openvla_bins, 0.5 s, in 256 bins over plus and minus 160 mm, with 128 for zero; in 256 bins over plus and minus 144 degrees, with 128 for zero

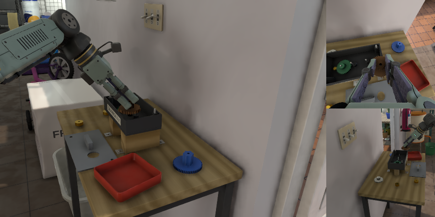R -100 -30 746, 60 66 46, 26 38 -89, 23. Camera 1214, 3 -93 -38

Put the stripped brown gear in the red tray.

135 204 60 128 139 133 37
